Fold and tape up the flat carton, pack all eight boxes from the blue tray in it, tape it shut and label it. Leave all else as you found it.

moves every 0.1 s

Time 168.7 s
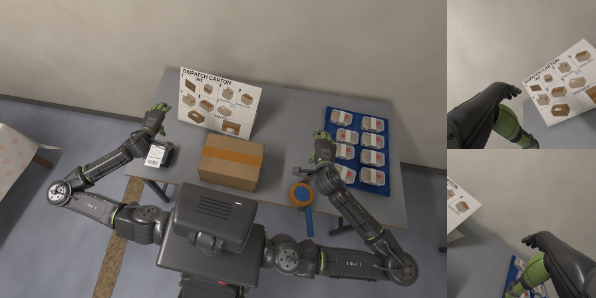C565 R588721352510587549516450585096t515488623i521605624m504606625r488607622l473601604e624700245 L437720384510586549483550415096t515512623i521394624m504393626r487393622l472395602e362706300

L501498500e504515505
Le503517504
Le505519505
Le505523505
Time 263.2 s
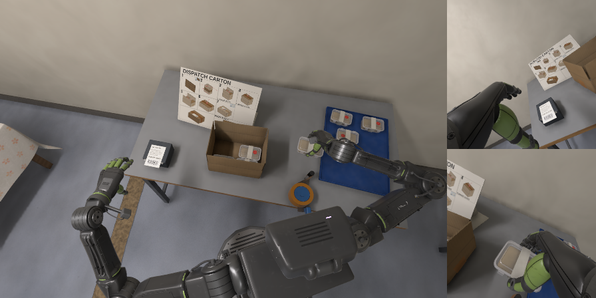C565 R588737363475597505525501597069t516504624i521589625m504588625r487586622l473586609e669701306 L409716319505591542489542410096t515513623i521395624m504394625r487393622l472396602e419729222

R442483510e457465553
R442486509e452468547
R441488510500499501500
R441491510
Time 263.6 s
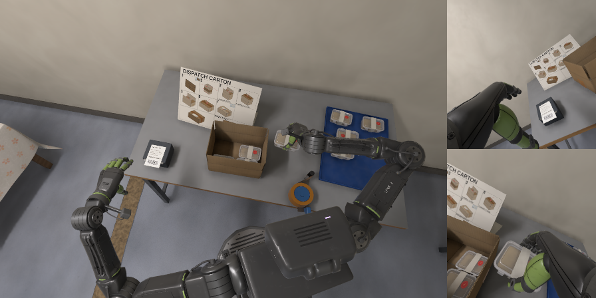C565 R563732368475597505525502597069t516504624i521589625m504588625r487586622l473586609e648687328 L409716319505591542489542410096t515513623i521395624m504394625r487393622l472396602e419729222

R442493510
R442496510e441485526
R441497510e440488521
R441498510e440494517
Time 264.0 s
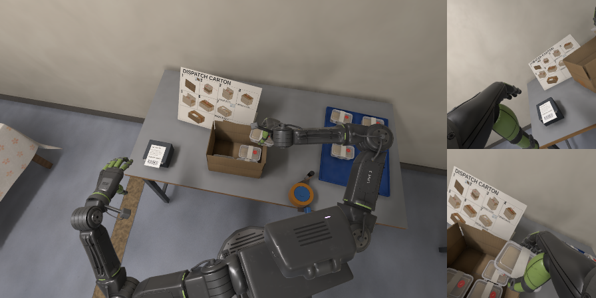C565 R536731373475597505525502597069t516504624i521589625m504588625r487586622l473586609e623680340 L408716319505591542489542410096t515513623i521395624m504394625r487393622l472396602e419729222

R441498510e440497512
R441497510e440499507
R442497511e439501502
R442498511500499500500e439504498
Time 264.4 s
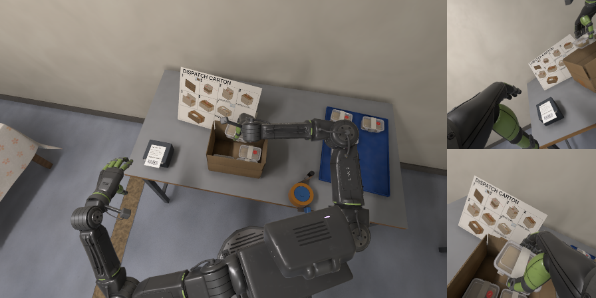C565 R510730378475597505525502597069t516504624i521589625m504588625r487586622l473586609e596680343 L408716319505591542489542410096t515513623i521395624m504394625r487393622l472396602e419729222

R446498510e443506494
R467498506t498522499m501494500r501496500l499499500
R491498502501500501500
hold
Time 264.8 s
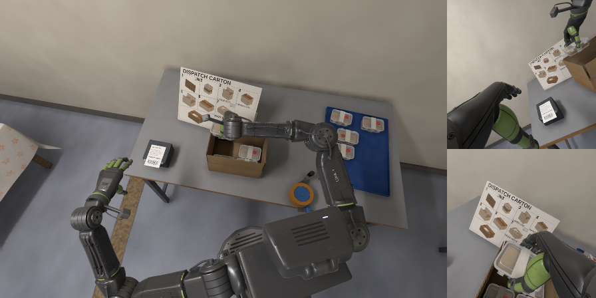C565 R497730380475597504524502597069t515504624i521589625m504588626r488586622l472586609e581682342 L408716319505591542489542410096t515513623i521395624m504394625r487393622l472396602e419729222

hold
hold
hold
hold
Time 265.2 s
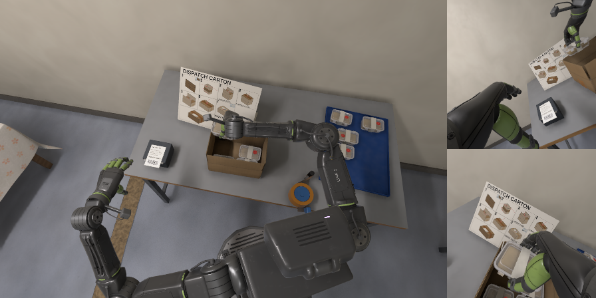C565 R498730380474597505524502597069t515504624i521589625m504588626r488586622l472586609e581681342 L408716319505591542489542410096t515513623i521395624m504394625r487393622l472396602e419729222

R502499499
hold
hold
hold
hold
